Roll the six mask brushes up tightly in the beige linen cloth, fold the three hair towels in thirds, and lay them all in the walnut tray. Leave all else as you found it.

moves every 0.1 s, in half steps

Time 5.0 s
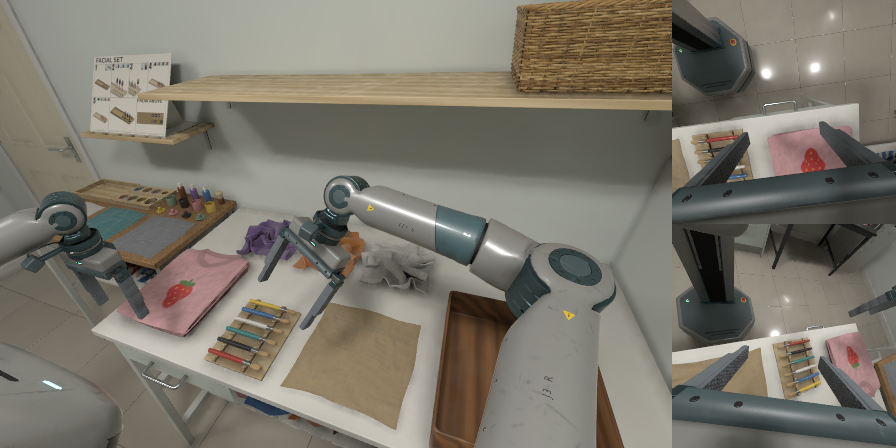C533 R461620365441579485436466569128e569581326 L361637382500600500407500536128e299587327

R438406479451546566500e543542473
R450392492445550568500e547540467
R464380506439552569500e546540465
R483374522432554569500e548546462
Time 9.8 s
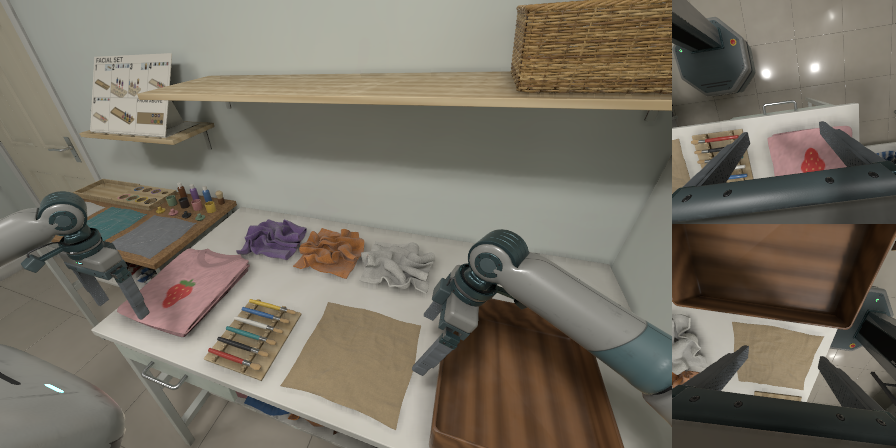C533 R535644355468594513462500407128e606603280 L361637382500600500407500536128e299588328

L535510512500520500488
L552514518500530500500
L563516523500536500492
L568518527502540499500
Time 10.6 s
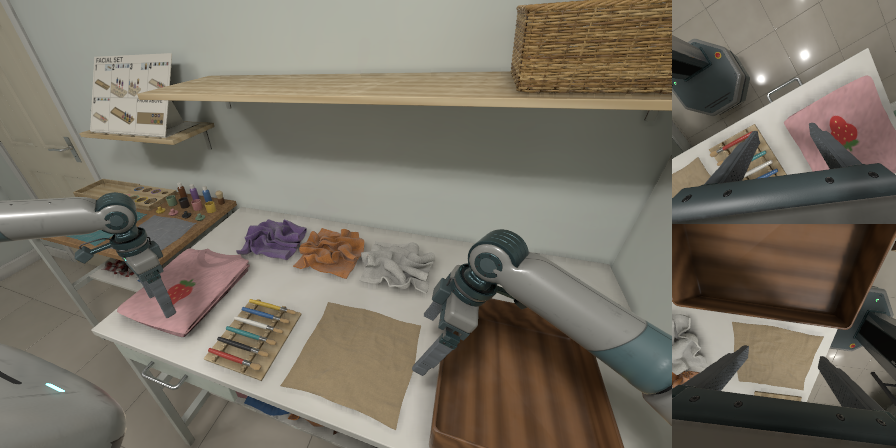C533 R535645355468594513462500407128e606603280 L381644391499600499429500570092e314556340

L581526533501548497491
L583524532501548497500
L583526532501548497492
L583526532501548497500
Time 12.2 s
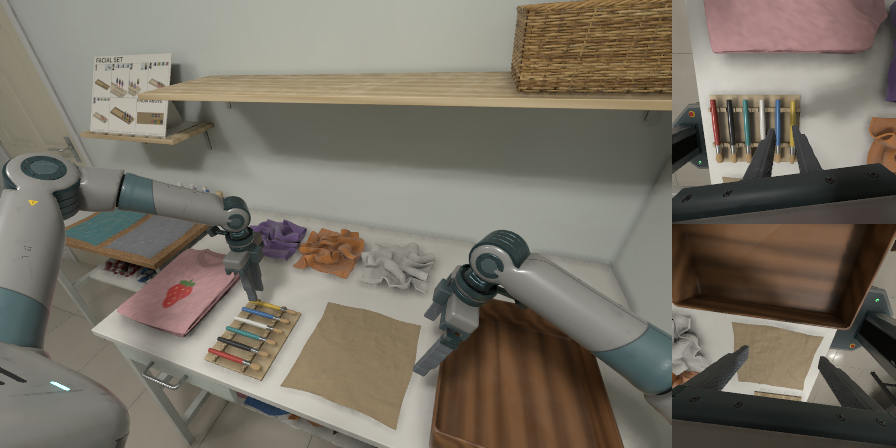C533 R536645355468594513462500407128e606603280 L433661413500600500525500597030e364553376

L554518522500532500500
L538510515502524499500
hold
hold
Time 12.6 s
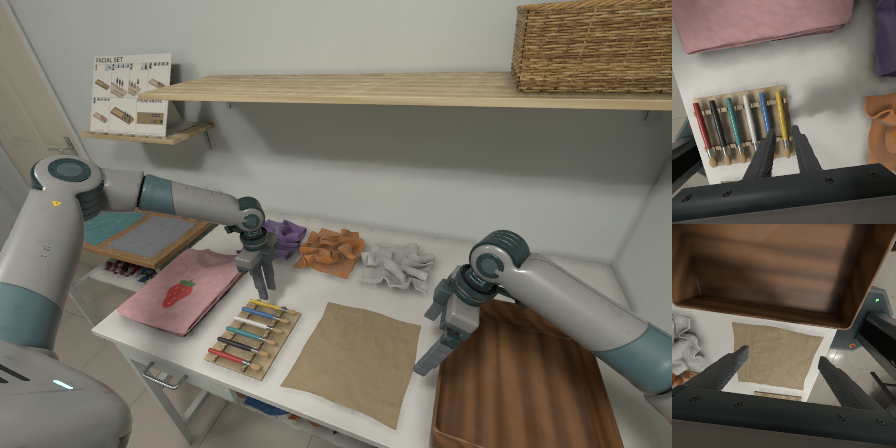C533 R536645355468594513462500407128e606603280 L439663415500600500537500593030e372556380

hold
hold
hold
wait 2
L497496497
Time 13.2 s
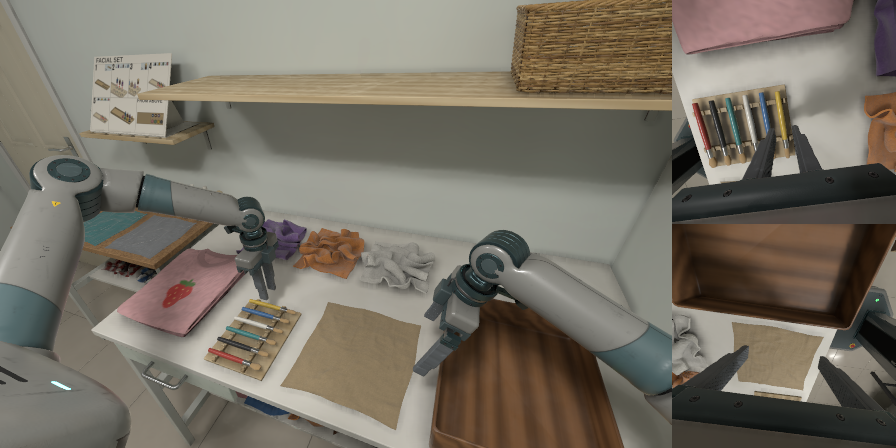C533 R536645355468594513462500407128e606603280 L439663415500600500538500593030e372556380

hold
hold
hold
L494476490
L487456484
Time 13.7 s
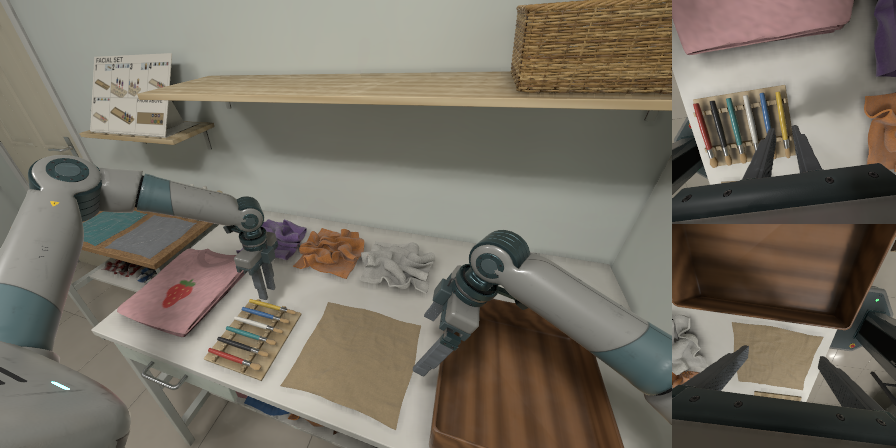C533 R536645355468594513462500407128e606603280 L438663415500600500538500593030e371556379

L482436477
L482434475
L488452481
L494474490
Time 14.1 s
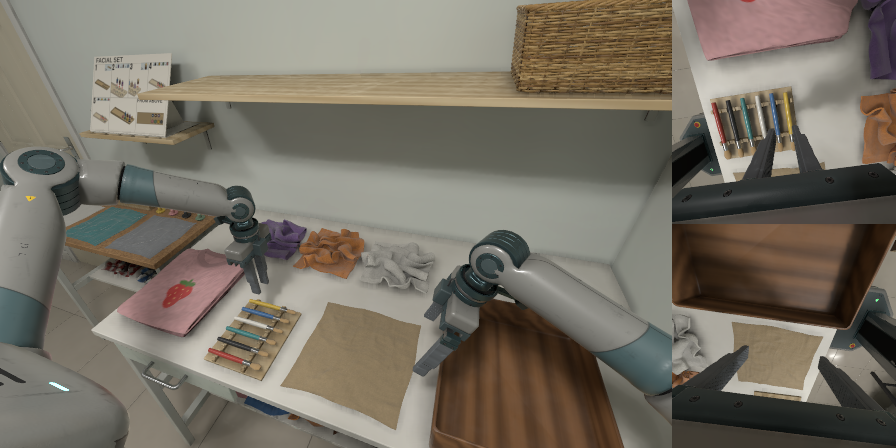C533 R536644355468594513462500407128e606603280 L436653412500600501537499593030e366550376

hold
hold
hold
hold
hold
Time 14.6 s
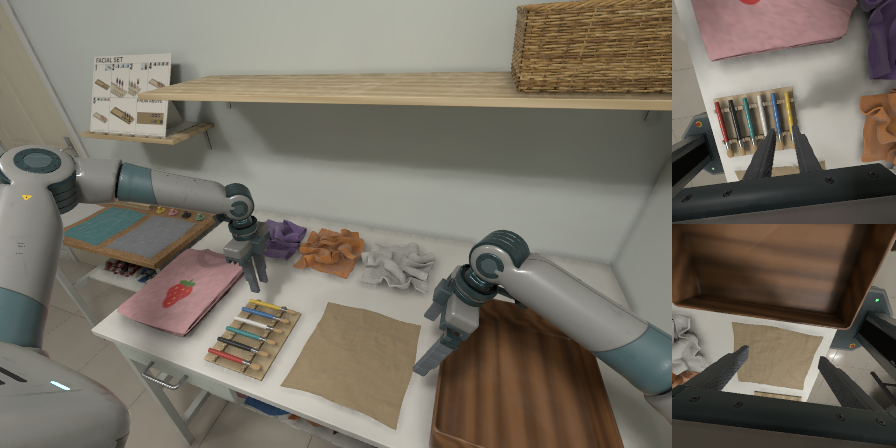C533 R536645355468594513462500407128e606603280 L436652411500600500538500593030e366550375

L495498498
L491496499499498498500
L485496499
L480494499500496496500
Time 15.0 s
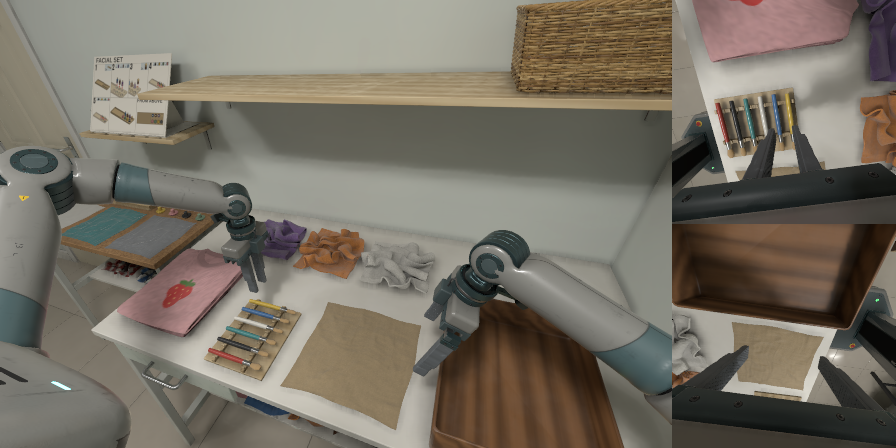C533 R536645355468594513462500407128e606603280 L434652411501600500537500593030e365550375

L474494499e477498492
L468492500500496496500e473492487
L463492499500496494500e470490484
L459492499502494493500e462490480
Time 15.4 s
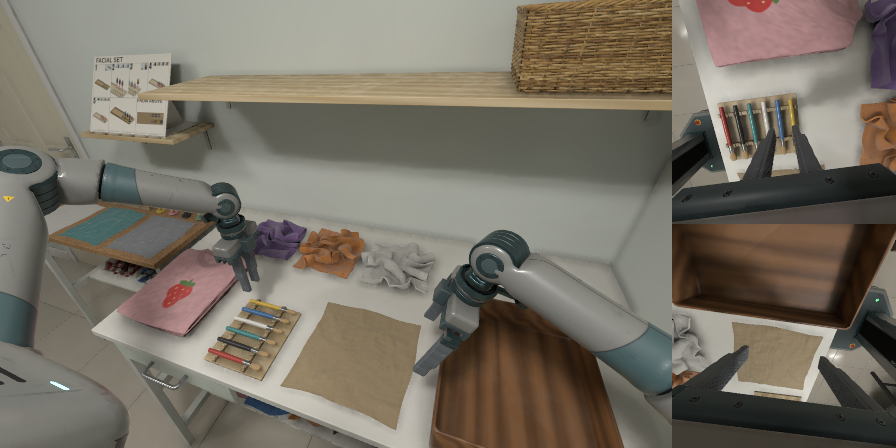C533 R536645355468594513462500407128e606603280 L429651412504600500535499594030e360549373

L454492497501492491500e456490476
L448492494500492489500e451490474
L446492493499490487500e447490469
L443494490499490487500e442494467
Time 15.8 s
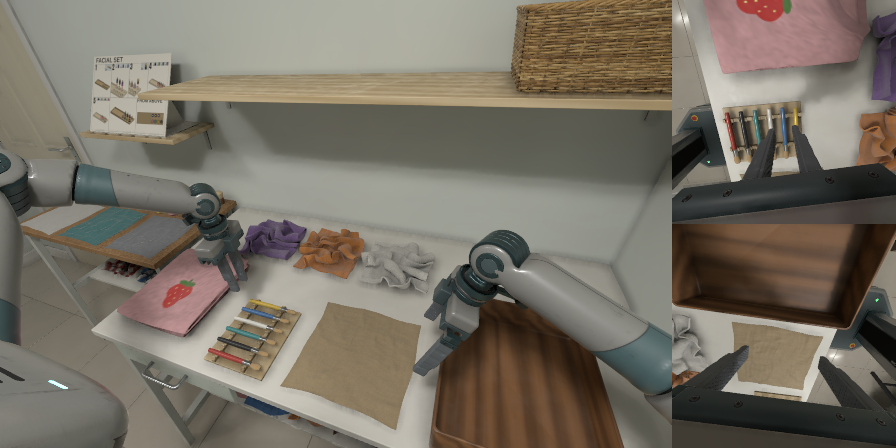C533 R536644355468594513462500407128e606603280 L421650411510600501530496595030e351547368

L442496488501490485500e438498462
L442496484500488483500e435500459
L443498479501488480500e431502454
L446500476500486478500e427508451
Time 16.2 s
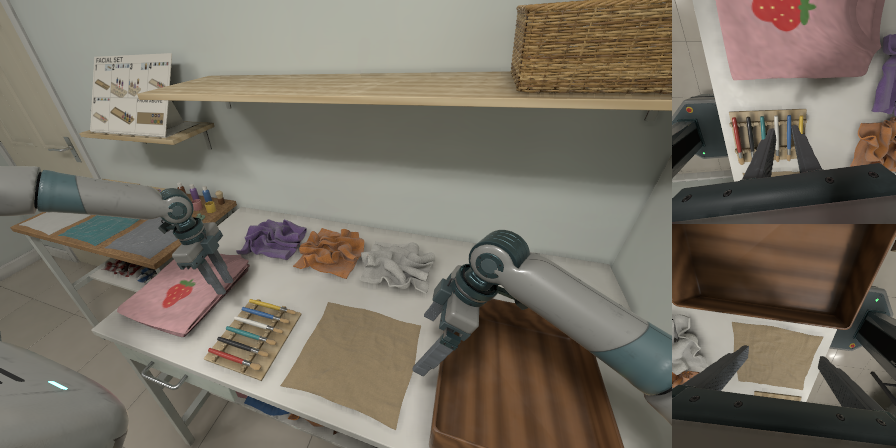C533 R536644355468594513462500407128e606603280 L411649409520598502523494597030e340546360

L448504471500488477500e427514449
L454506469499486475500e426522447
L461508466498486473500e425526445
L467508464500484472500e424534443
